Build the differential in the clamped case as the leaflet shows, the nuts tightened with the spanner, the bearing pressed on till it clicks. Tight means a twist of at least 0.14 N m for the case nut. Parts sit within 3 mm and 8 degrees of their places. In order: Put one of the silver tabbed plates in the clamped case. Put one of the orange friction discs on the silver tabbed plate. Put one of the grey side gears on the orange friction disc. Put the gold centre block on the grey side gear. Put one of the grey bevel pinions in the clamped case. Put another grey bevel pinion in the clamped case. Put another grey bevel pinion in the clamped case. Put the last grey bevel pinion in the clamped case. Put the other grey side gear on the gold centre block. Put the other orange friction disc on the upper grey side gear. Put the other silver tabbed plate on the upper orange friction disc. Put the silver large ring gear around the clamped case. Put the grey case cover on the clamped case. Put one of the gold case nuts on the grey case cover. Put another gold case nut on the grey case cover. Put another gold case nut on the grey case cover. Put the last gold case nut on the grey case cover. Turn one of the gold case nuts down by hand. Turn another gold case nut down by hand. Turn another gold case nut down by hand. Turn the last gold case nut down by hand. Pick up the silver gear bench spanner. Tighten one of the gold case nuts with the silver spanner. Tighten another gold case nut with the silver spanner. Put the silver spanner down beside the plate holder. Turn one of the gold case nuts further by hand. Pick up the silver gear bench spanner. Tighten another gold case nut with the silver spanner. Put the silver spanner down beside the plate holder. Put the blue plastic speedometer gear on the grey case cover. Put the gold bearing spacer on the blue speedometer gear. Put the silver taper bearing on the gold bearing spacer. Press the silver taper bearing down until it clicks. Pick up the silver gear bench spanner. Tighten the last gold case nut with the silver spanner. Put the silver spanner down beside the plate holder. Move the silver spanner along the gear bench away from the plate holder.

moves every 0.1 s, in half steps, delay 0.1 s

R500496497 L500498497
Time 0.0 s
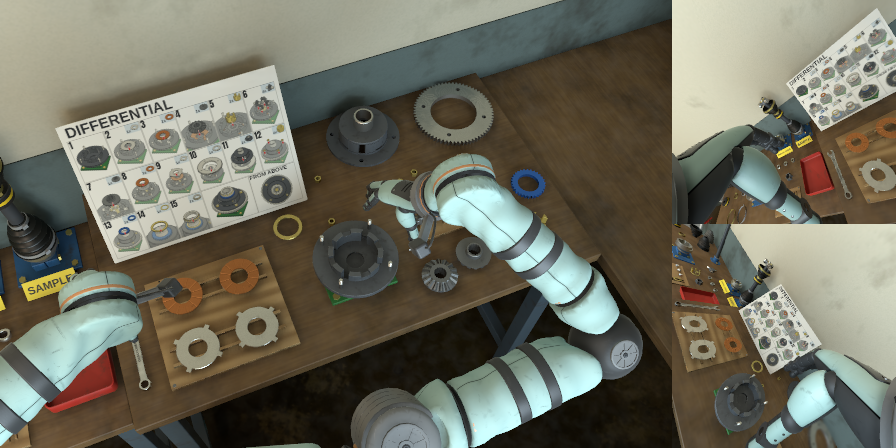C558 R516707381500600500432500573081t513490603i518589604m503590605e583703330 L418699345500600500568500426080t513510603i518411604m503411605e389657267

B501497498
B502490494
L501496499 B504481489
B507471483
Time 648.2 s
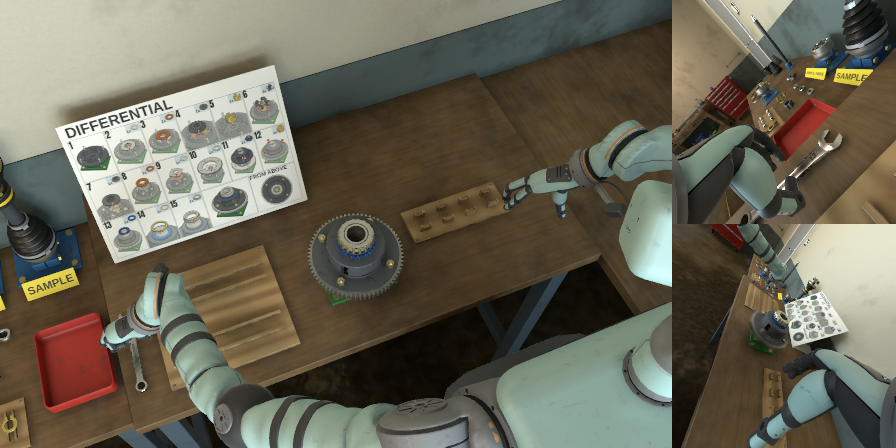C558 R582738407500600500403500526081t513492604i518586605m504586605e677683394 L397789369496600504595503532013t514479590i514442592m505463563e463725316

L503518500
L501514499
hold
hold
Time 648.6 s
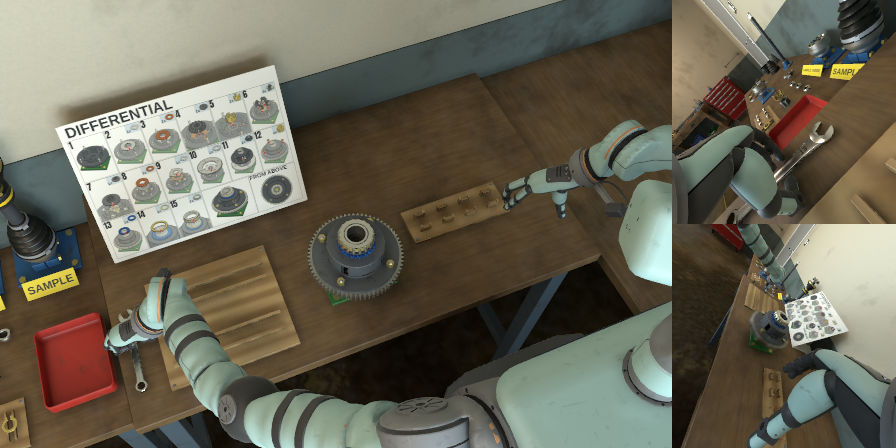C558 R582738407500600500403500526081t513492604i518586605m504586605e677683394 L397793369496600504595503531013t514479590i514442592m505463563e464725318

Lt500497500i500503500
Lt500495500i500505500
hold
Li501505500
Li501505500
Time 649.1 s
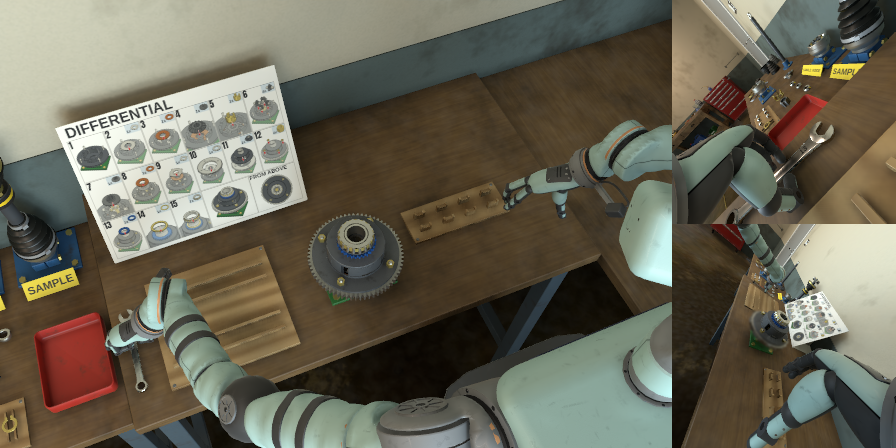C558 R582738407500600500403500526081t513492604i518586605m504586605e677683394 L397793369496600504595503531007t514475590i515447592m505463563e464725318

Lt500499500i500505500
Lt500498500i500505500
Lt500501500i500501500
Lt501498498i501502498m500500498
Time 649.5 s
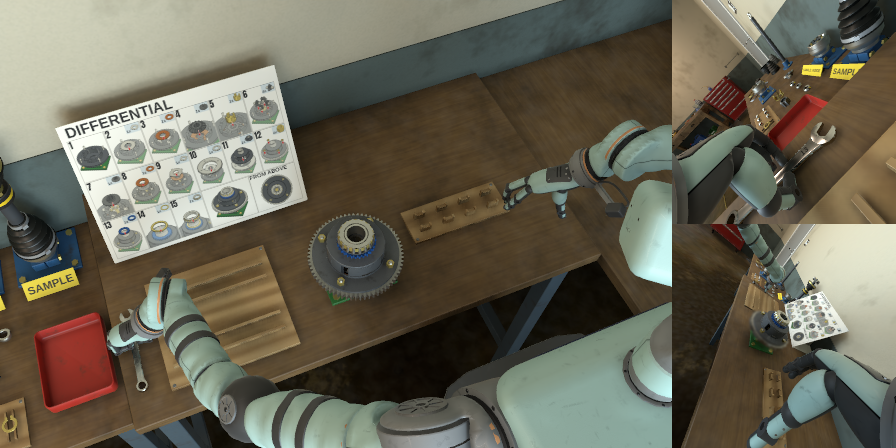C558 R582738407500600500403500526081t513492604i518586605m504586605e677683394 L397792369496600504595503531004t514474591i515451592m505463563e464725318

Lm500500497
L501498499t501496498i501504498
Lt500497499m500500497
hold
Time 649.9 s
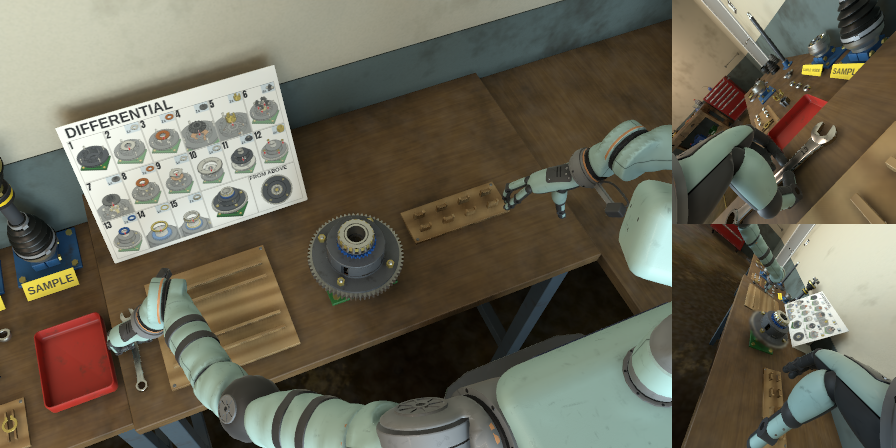C558 R582738407500600500403500526081t513492604i518586605m504586605e677683394 L397793369496600504595503531003t515473589i516452591m505463559e464725318

Li500503499m500500497
hold
L501496499m500500497
L501490499
L503482497
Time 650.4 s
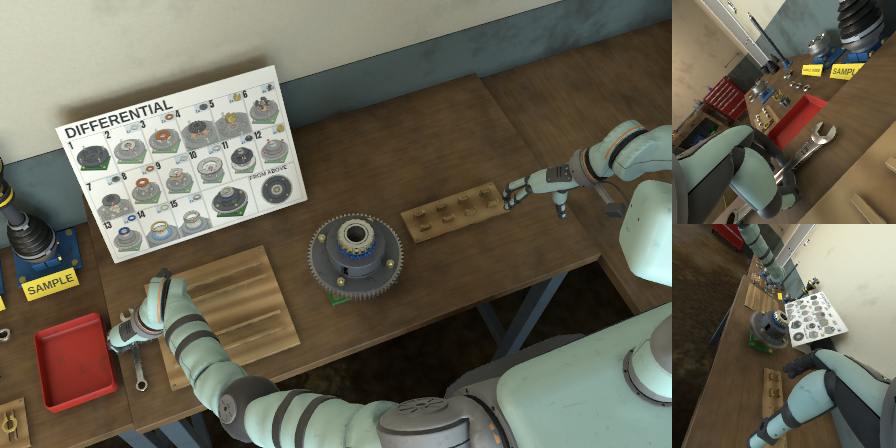C558 R582738407500600500403500526081t513492604i518586605m504586605e677683394 L397792370496600504595503531003t515473590i515452591m506463556e464725318

L502476496
L500472497t500496499i500504498
L501472499
L503474500
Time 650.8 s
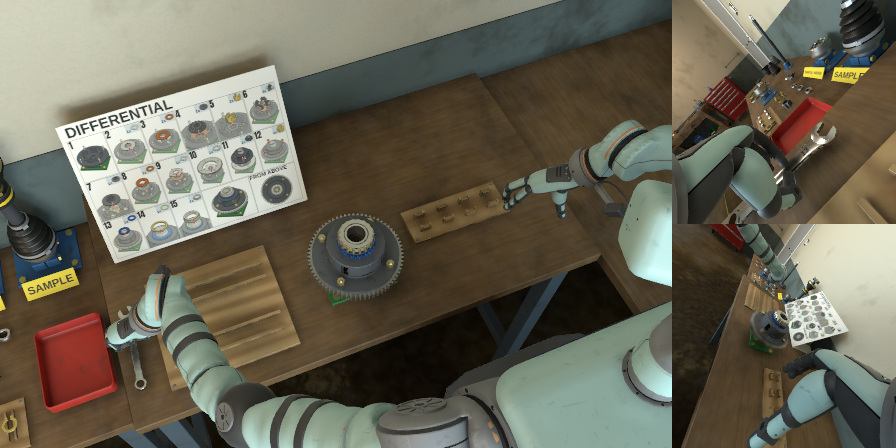C558 R582738407500600500403500526081t513492604i518586605m504586605e677683394 L397788369496600504595503531003t515473590i515452591m506463555e463725315

L508476500
L517478501500498500500
L534484502e502508487
L551492506500496500500e509516486
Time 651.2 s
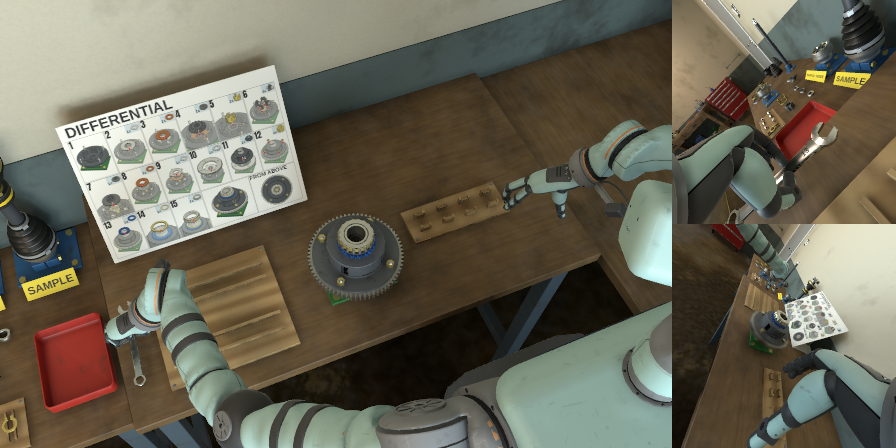C558 R582738407500600500403500526081t513492604i518586605m504586605e677683394 L399784370496600504595503532003t514473590i515452591m506463555e463726312

L558496507
L560498508500496497500
L559496509502496496500
L559498509503496495500
